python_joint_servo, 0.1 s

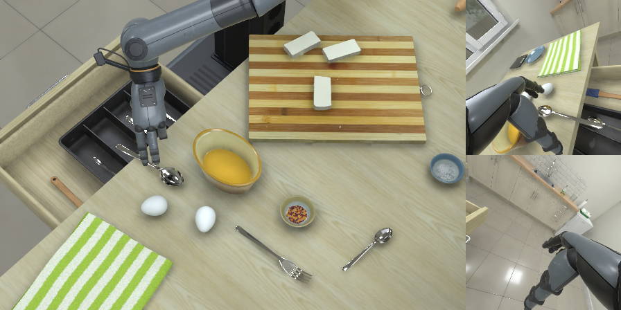R joints 61 99 -45 113 -100 71 -132, 530 -290 327, 0 0 -100, 98 -21 0, 96, tips 17 -13 122, 29 106 123, 6 107 125, -18 107 121. L joints 103 79 -107 98 -110 74 -86, 590 331 225, 0 3 -100, -63 -78 -2, 96, tips 17 13 122, 29 -106 123, 6 -107 124, -13 -40 66. Torso joints 627. Camera 1085 1025 1576, -37 -34 -86, -67 74 0
right.servo_j([1.056, 1.722, -0.789, 1.973, -1.737, 1.237, -2.298])
right.gripper.move(0.096)
right.move_thumb(0.017, -0.013, 0.122)
right.move_index(0.029, 0.106, 0.123)
right.move_middle(0.006, 0.107, 0.125)
right.move_ring(-0.018, 0.107, 0.121)
left.servo_j([1.792, 1.382, -1.867, 1.705, -1.925, 1.290, -1.506])
left.gripper.move(0.096)
left.move_thumb(0.017, 0.013, 0.122)
left.move_index(0.029, -0.106, 0.123)
left.move_middle(0.006, -0.107, 0.124)
left.move_ring(-0.013, -0.040, 0.066)
torso.move(0.627)

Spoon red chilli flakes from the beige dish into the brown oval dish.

right.servo_j([1.057, 1.723, -0.788, 1.972, -1.735, 1.238, -2.300])
left.servo_j([1.817, 1.365, -1.894, 1.716, -1.882, 1.329, -1.269])
left.gripper.move(0.076)
left.move_thumb(0.017, -0.005, 0.124)
left.move_index(0.027, -0.089, 0.125)
left.move_middle(0.006, -0.095, 0.124)
torso.move(0.626)
